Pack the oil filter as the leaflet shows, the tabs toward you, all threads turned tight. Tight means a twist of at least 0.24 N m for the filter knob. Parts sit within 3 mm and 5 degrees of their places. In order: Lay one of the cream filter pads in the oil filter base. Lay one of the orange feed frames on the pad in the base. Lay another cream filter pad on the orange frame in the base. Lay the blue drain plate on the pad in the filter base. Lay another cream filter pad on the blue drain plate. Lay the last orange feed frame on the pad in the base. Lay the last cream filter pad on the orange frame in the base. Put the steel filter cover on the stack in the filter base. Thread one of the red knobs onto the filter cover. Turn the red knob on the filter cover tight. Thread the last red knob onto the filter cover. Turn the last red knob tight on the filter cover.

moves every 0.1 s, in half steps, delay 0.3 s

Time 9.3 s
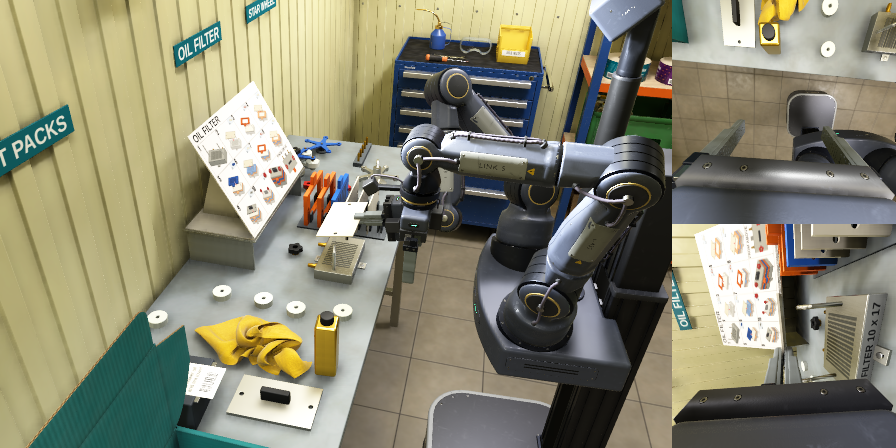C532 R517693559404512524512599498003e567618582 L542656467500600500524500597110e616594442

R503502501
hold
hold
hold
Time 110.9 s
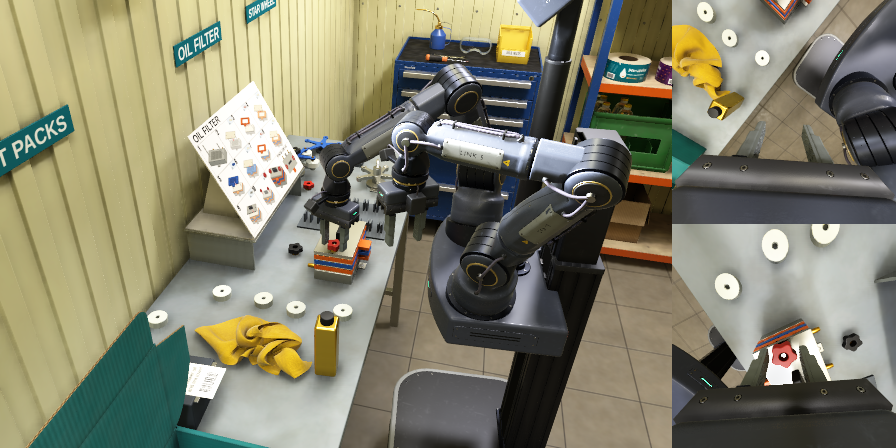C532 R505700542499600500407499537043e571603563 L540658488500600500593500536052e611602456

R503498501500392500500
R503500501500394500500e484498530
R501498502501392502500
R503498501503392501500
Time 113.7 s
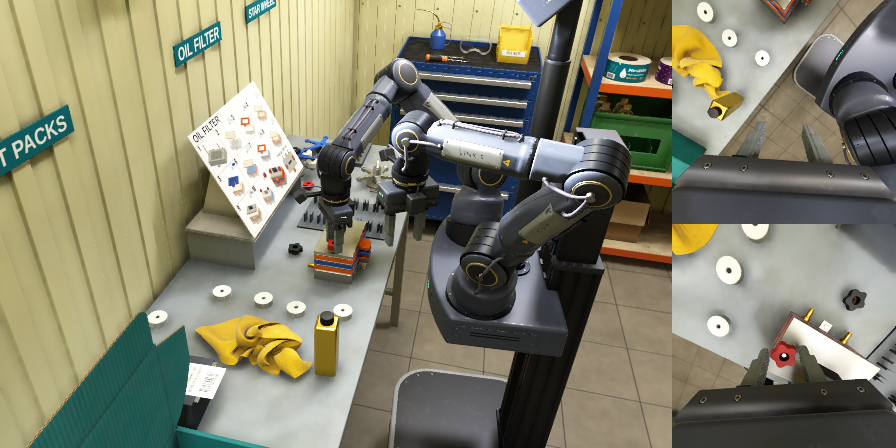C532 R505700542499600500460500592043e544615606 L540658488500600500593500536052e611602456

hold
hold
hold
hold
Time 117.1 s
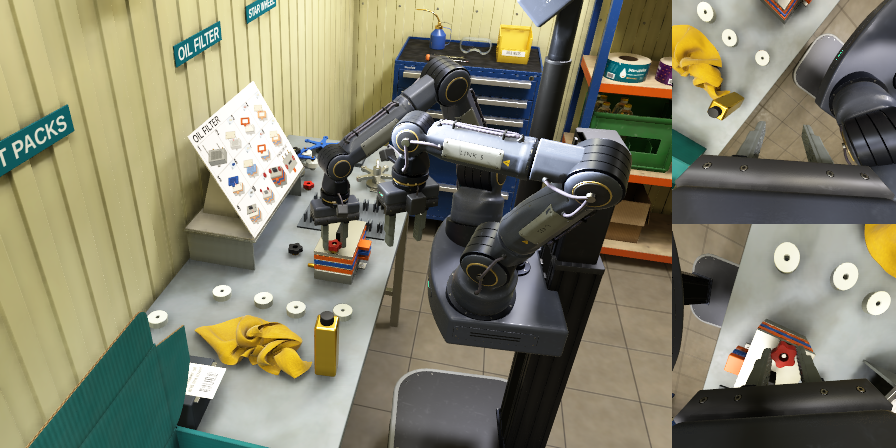C532 R505700542500600500400500492034e569602566 L540658488500600500593500536052e611602456

R501500502500610500500e522516453
R501500502500604500510e524522447
R503498501500562500509
R503498501500520500500
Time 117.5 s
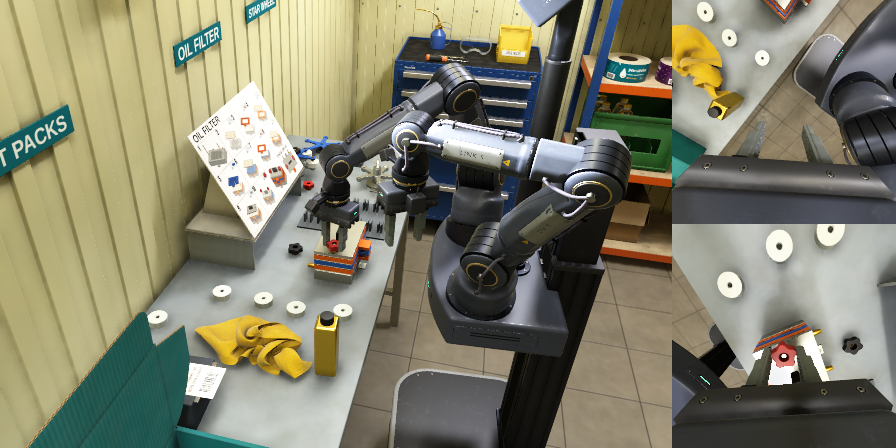C532 R505700542500600500428500569034e573605557 L540658488500600500593500536052e611602456

hold
R501500502500500500500
R503500501
hold
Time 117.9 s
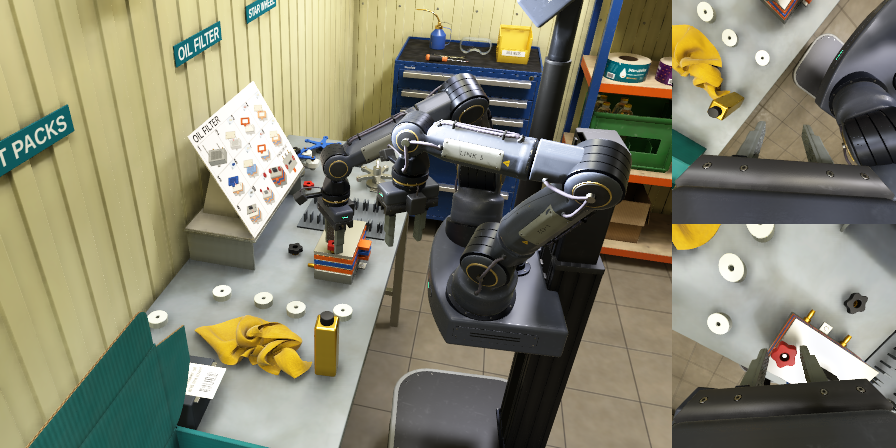C532 R505700542499600500460500592044e575607553 L540658488500600500593500536052e611602456

hold
hold
hold
hold
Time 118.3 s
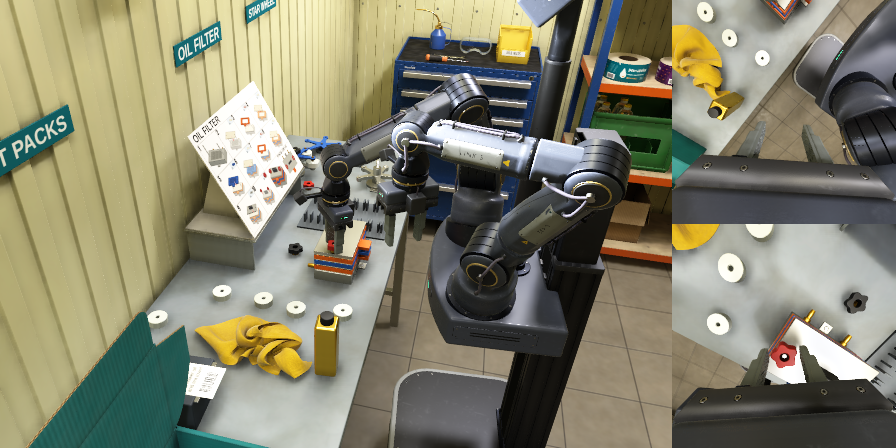C532 R505700542499600500460500592043e575607553 L540658488500600500593500536052e611602456

R501500502501454502500
R501500502501408502500
R501498504500390500500
R503498503500392500500
R503498501501392502500
R503498501501392502500
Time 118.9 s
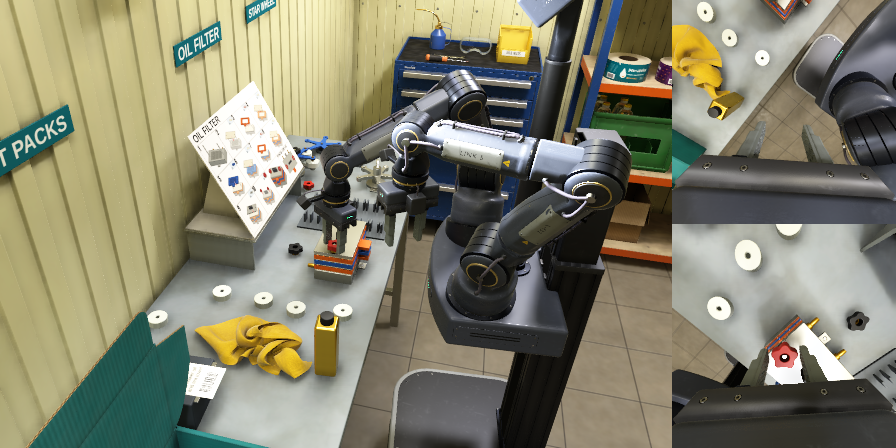C532 R505700542499600500417500556043e572604559 L540658488500600500593500536052e611602456

R503498501502392499500
R501498502502390499500
R501498502500390500500
R503498503500392500500e486496529
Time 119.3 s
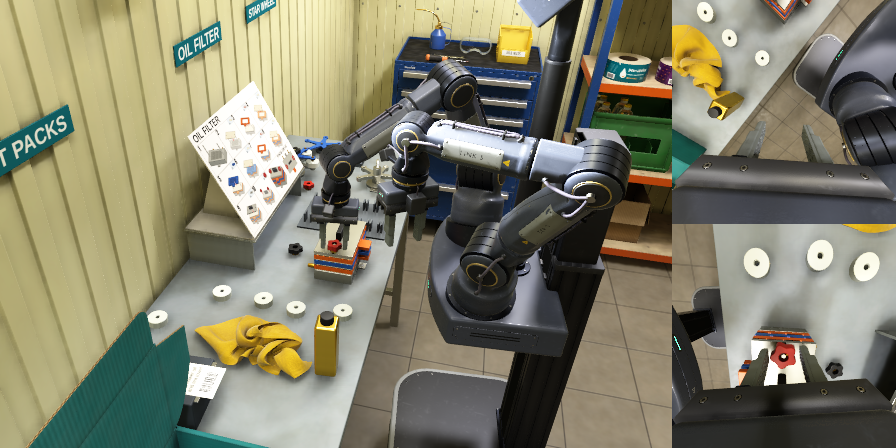C532 R505700542499600500401499488043e568602568 L540658488500600500593500536052e611602456

R503498503501390502500
R503498501501390502500
R501500502502392499500
R501500502502390499500
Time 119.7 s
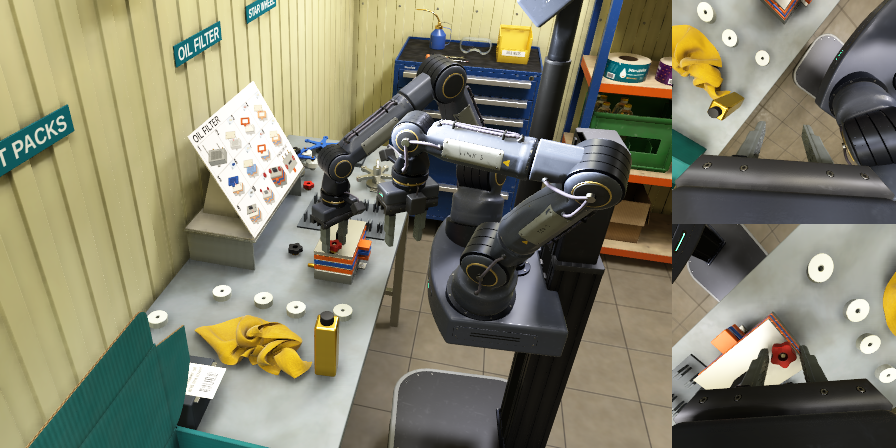C532 R505700542499600500452499412043e565601575 L540658488500600500593500536052e611602456

R503498501501390502500
R503498503501388502500
R503498503500392500500
R503500501502394499500
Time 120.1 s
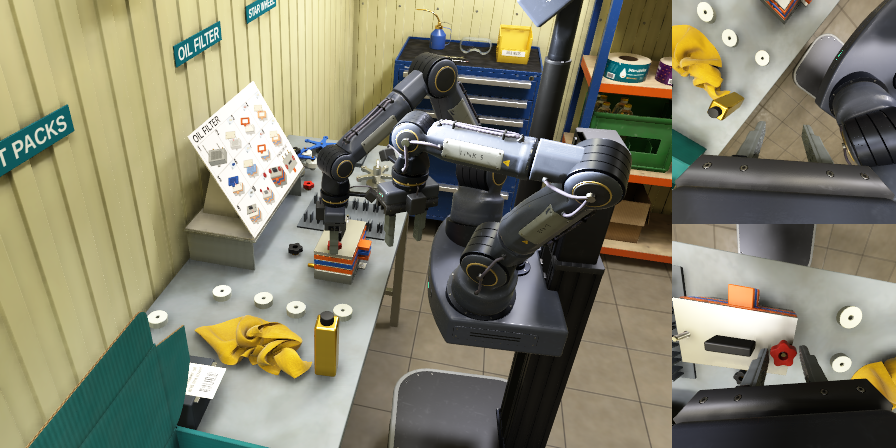C532 R505700542499600500522500403043e560602582 L540658488500600500593500536052e611602456

R503498501503390501500
R503498501500390500500
R503498501500392500500
R503500501501392502500
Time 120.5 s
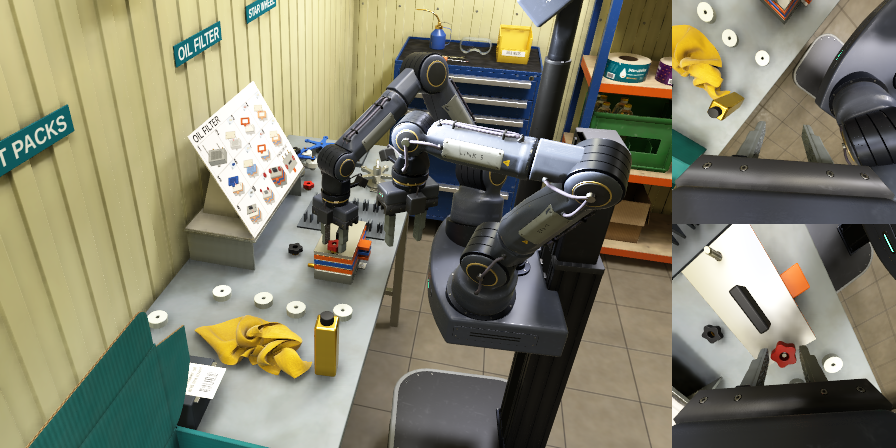C532 R505700542499600500587501451043e556604589 L540658488500600500593500536052e611602456

R503500501501390502500
R503500501502390499500
R503498501502390499500
R501498502501392502500
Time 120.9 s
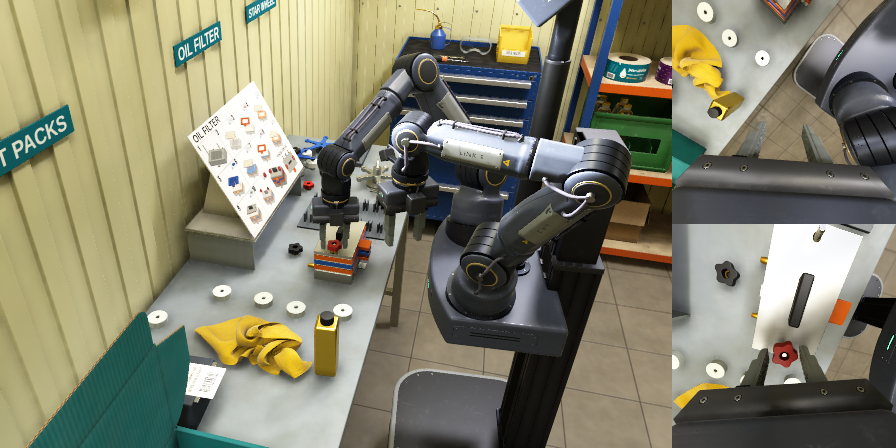C532 R505700542499600500595501531043e552606596 L540658488500600500593500536052e611602456

R503498501501392502500
R503500501500390500500
R503500501500390500500
R501498502501400502500
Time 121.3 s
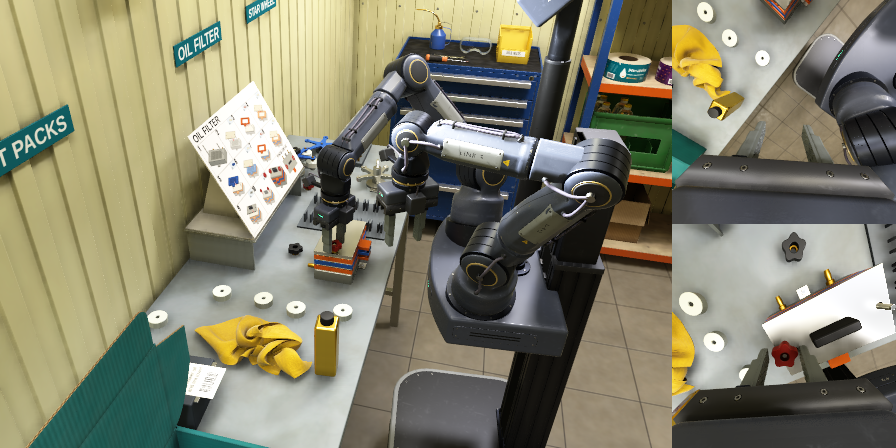C532 R505700542499600500531500595043e548610601 L540658488500600500593500536052e611602456

R503498501501438502500
R503498501500478500500
R503498501
R503498501500500500481
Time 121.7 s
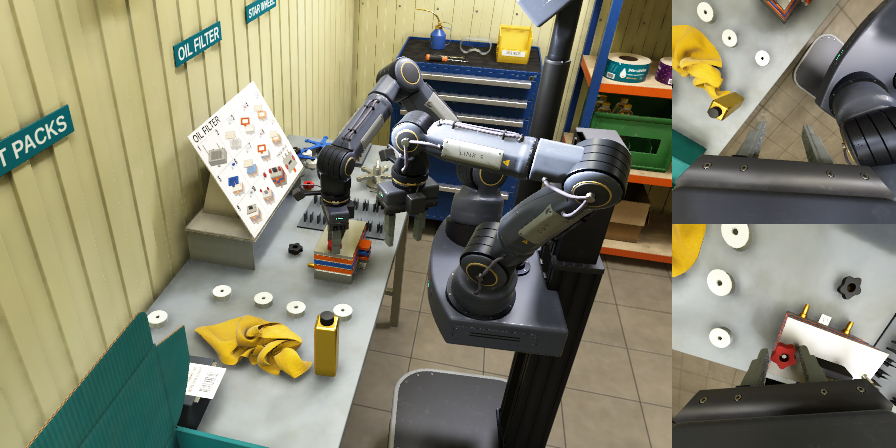C532 R505700542499600500466500594043e544614605 L540658488500600500593500536052e611602456

hold
hold
hold
hold
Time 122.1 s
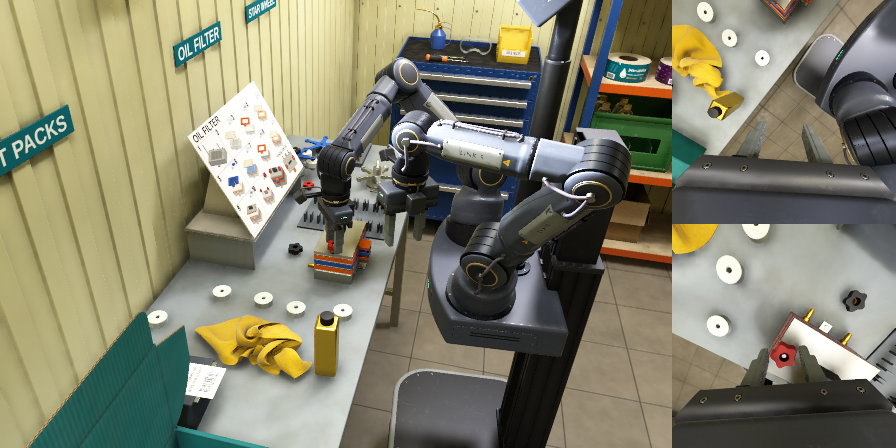C532 R505700542499600500462500593040e544614605 L540658488500600500593500536052e611602456

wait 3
R503500501500548500500
R503500501500594500500
R503500501500608500500
R502500499498610501500
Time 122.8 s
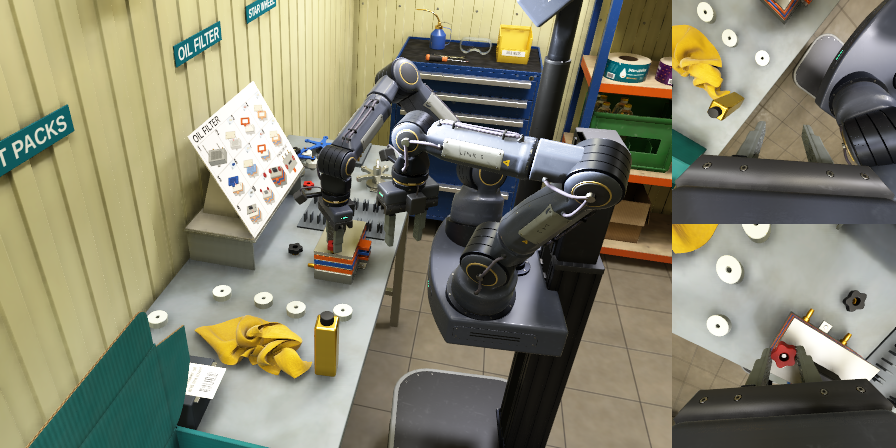C532 R505700542499600500476500597035e545613604 L540658488500600500593500536052e611602456

R502500499498610501500
R502500499498610501500
R500500500498610501500
R500500500498608501500
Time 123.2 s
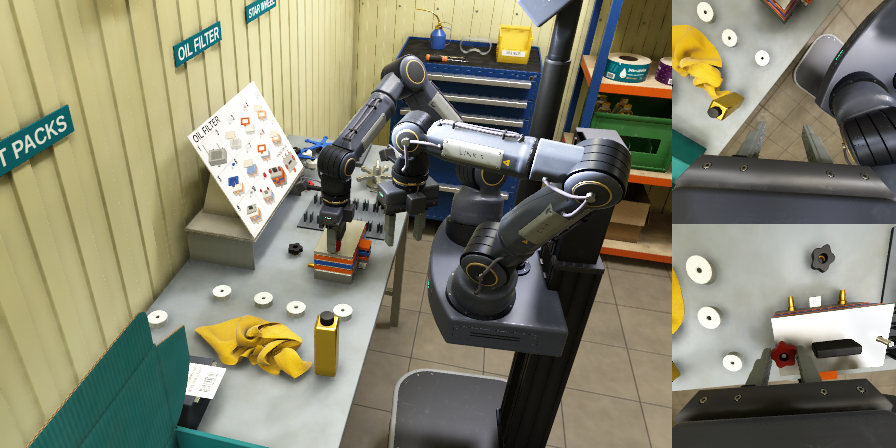C532 R505700542499600501556500583035e549609599 L540658488500600500593500535052e611602456

R500500500498610501500
R500500500498608501500
R500500500498610501500
R500500500498612501500e522488463
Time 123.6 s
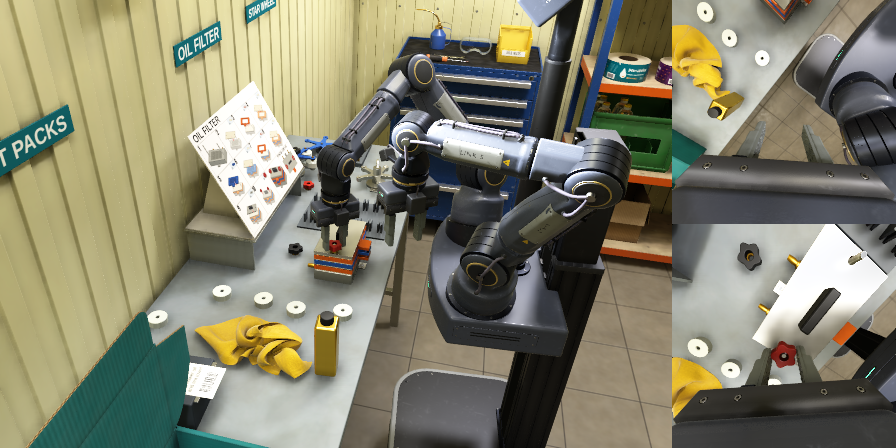C532 R505700543500600501599500515035e553606594 L540658488500600500593500536052e611602456

R500500500500612500500
R498500501500608500500
R498500501499610503500
R498500501499610503500
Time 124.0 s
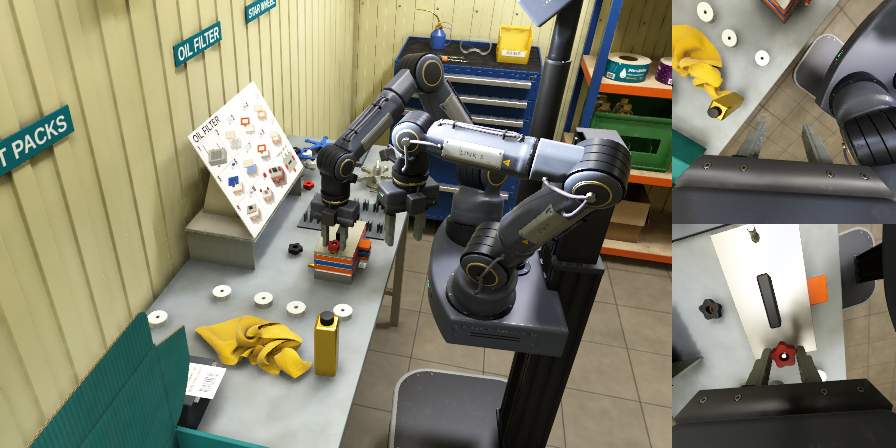C532 R505700543500600500583500444035e557603586 L540658488500600500593500536052e611602456

R498500501500610500500
R498500501500608500500
R498500501499610503500
R498500501499610503500
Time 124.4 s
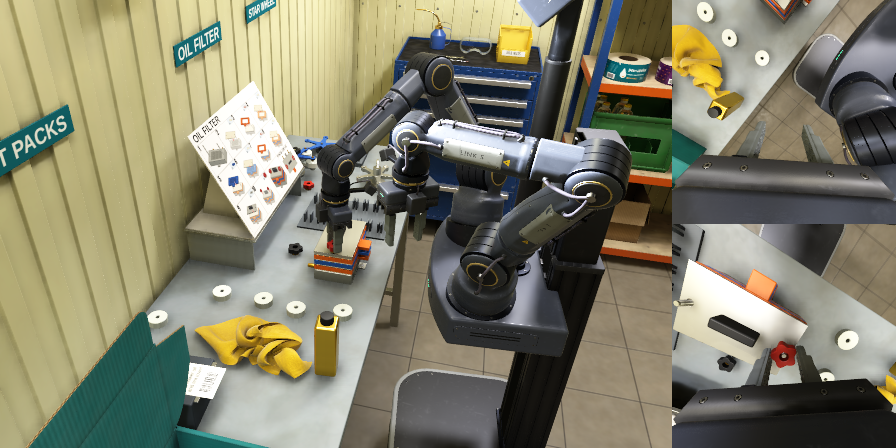C532 R505700542501600500504500400035e561602580 L540658488500600500593500536052e611602456

R499500503498608501500
R499500503498612501500
R499500503501612502500
R499500503501612502500
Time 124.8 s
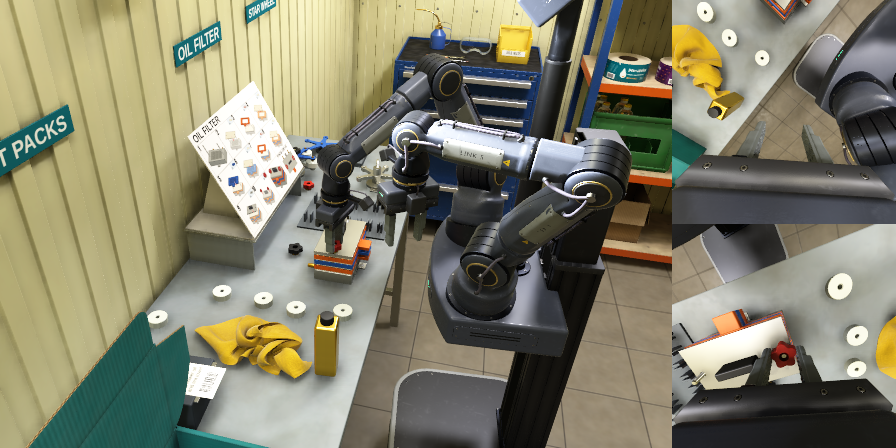C532 R505700542500600500437500423035e565602573 L540658488500600500593500536052e611602456

R501500502500610500500
R501500502498612501500
R501500502498610501500
R501500502500610500500
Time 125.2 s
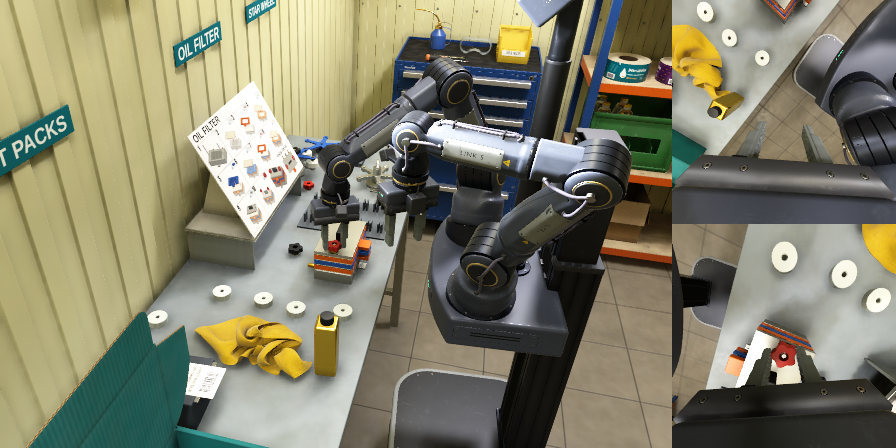C532 R505700542500600500400500506035e570603565 L540658488500600500593500536052e611602456

R501500502500610500500
R501500502500602500510e521524449
R501500502500564500508
R501500502500522500500
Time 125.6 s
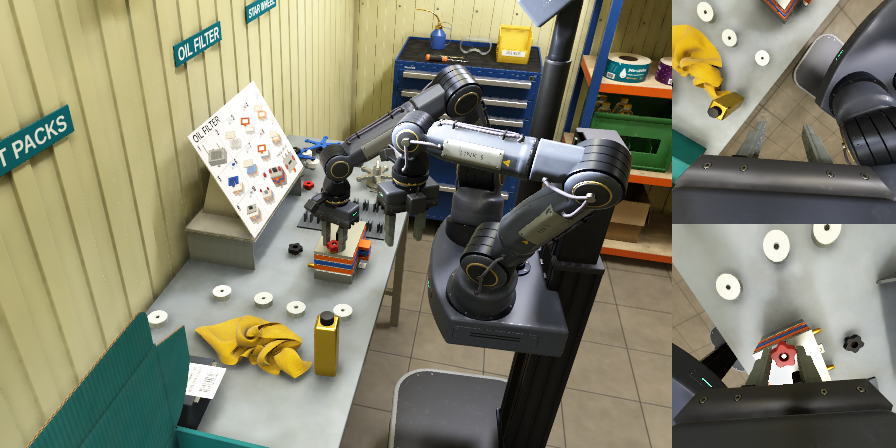C532 R505700542499600500438500578035e574605556 L540658488500600500593500536052e611602456

hold
R503500501500500500500
hold
hold
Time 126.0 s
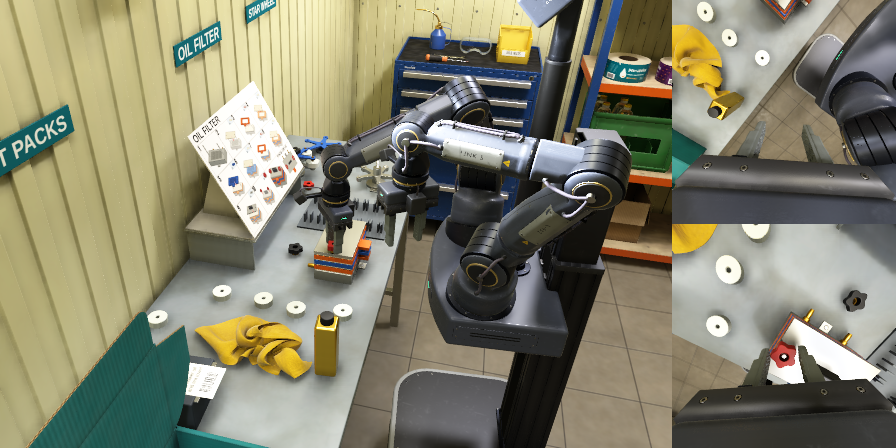C532 R505700542499600500463500593043e575608551 L540658488500600500593500536052e611602456

hold
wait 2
R503498501500454500500
R503498501500408500500
R501498504501392502500
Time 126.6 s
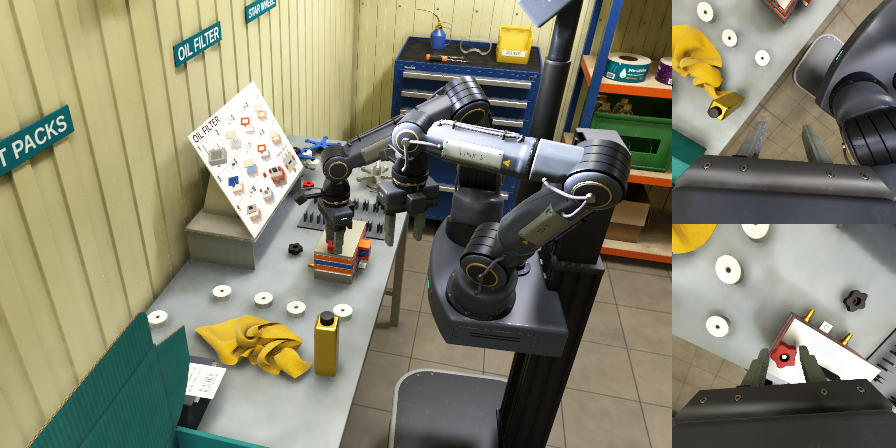C532 R505701542499600500463500593043e576608551 L540658488500600500593500536052e611602456

R501500504501392502500
R503498501500394500500
R503498501500390500500
R501498502500392500500
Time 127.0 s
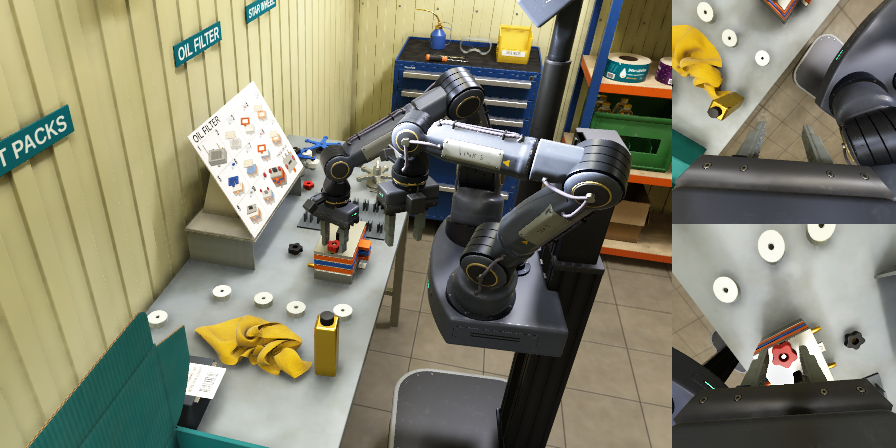C532 R505701542499600500410499543043e572604559 L540658488500600500593500536052e611602456

R501498502501394502500e484494530
R503498501501390502500
R505498502502392499500
R503500503502392499500
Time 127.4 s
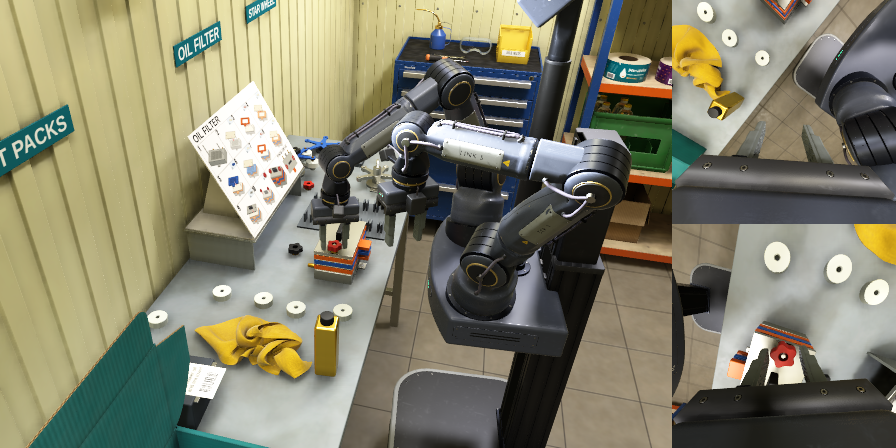C532 R505701542499600500412499453043e568602568 L540658488500600500593500536052e611602456

R501500502500394500500
R501498502500394500500
R503498501501392502500
R503498501501390502500
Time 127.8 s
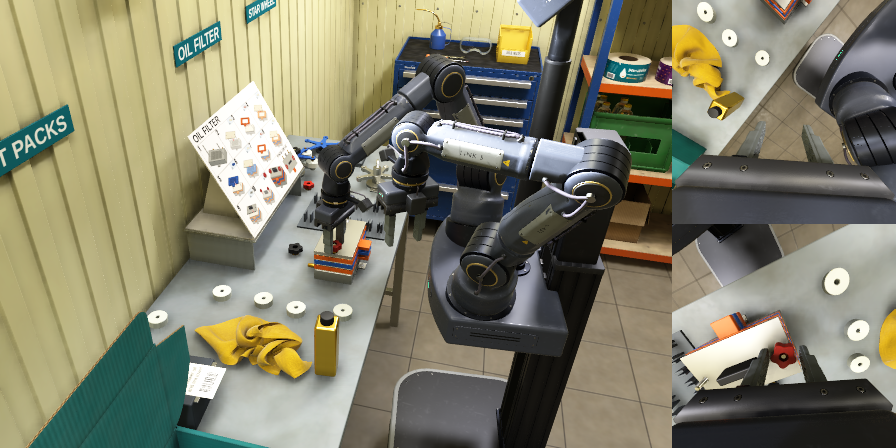C532 R505701542500600500465500406043e564602576 L540658488500600500593500536052e611602456

R503498501500392500500
R501498502502394499500
R503500503502394499500
R503500501500392500500
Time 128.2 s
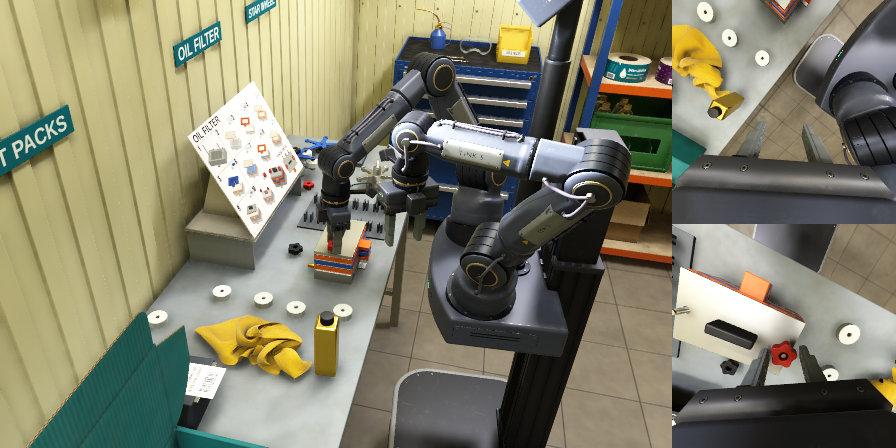C532 R505700542499600500545500411043e560602583 L540658488500600500593500536052e611602456

R503498501501392502500
R503498501501390502500
R503500501500394500500
R503500501500392500500
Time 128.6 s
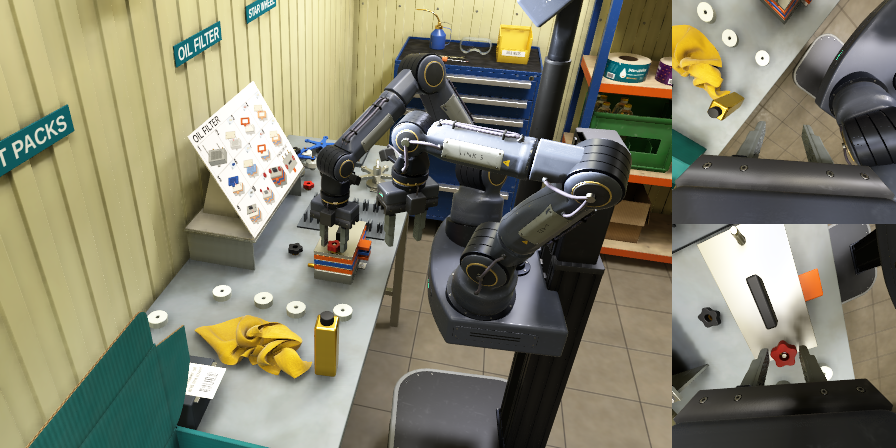C532 R505700542499600500598501482043e555604590 L540658488500600500593500536052e611602456

R503498501500392500500
R503498503501390502500e487512520
R501498502501392502500
R503498501500394500500
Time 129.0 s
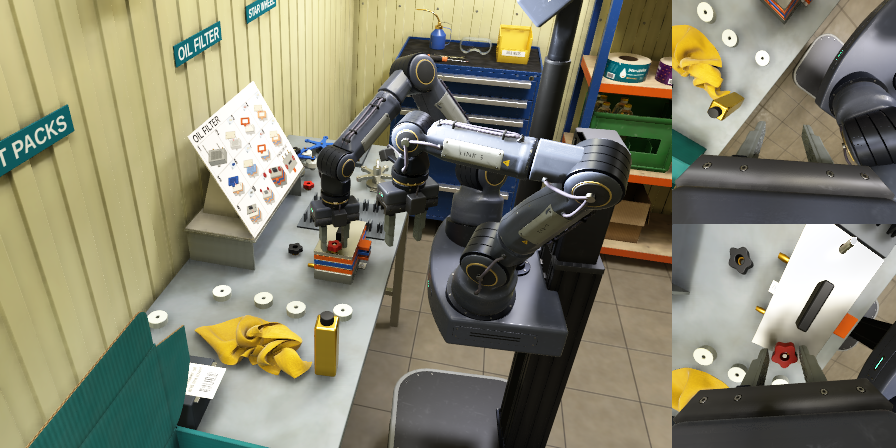C532 R505701542500600500586500552043e551607596 L540658488500600500593500536052e611602456

R503500501502392499500
R503500501501390502500
R503498501501390502500
R503498503500394500500
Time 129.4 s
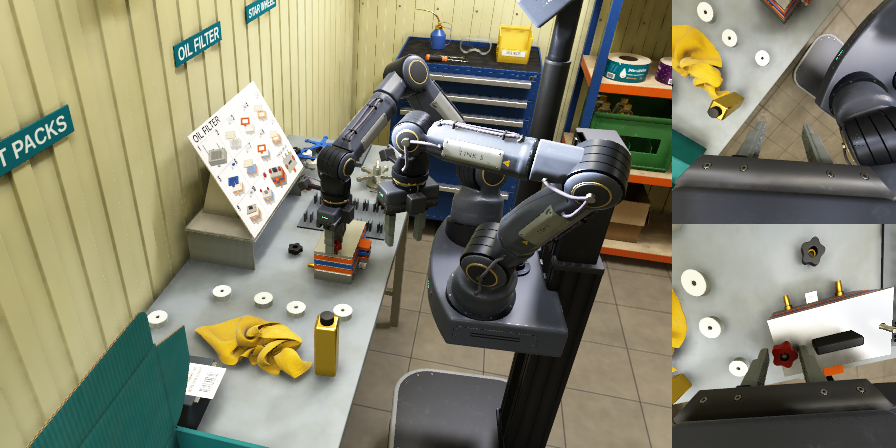C532 R505701542499600500510500600043e548610600 L540658488500600500593500536052e611602456

R501500502500400500500
R501500502500436500500
R503498501500478500500
hold
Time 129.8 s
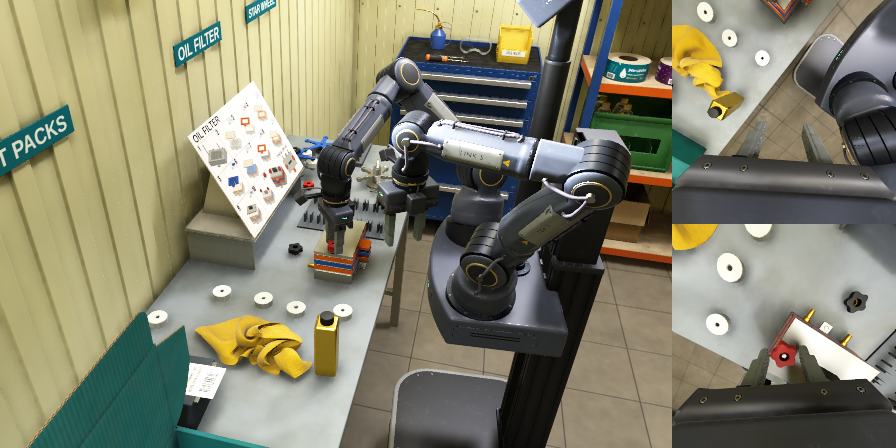C532 R505701542499600500439500579043e544615605 L540658488500600500593500536052e611602456

R503498501500502500481
hold
hold
hold
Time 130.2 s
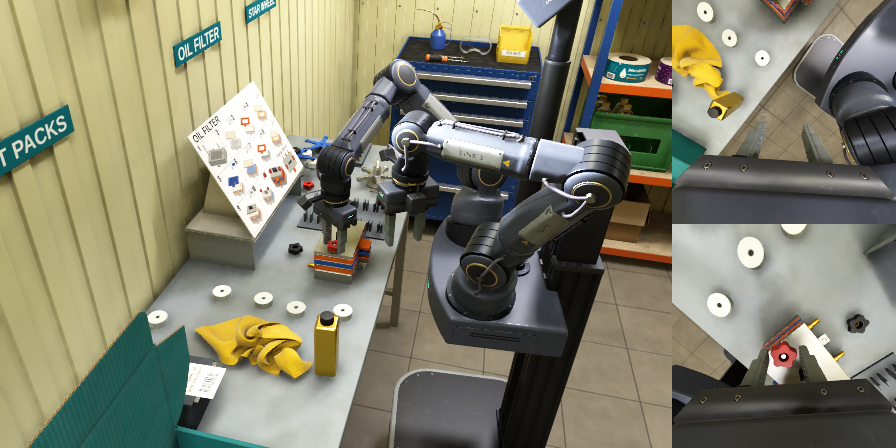C532 R505701542500600500436500577043e543615606 L540658488500600500593500536052e611602456

hold
hold
hold
hold
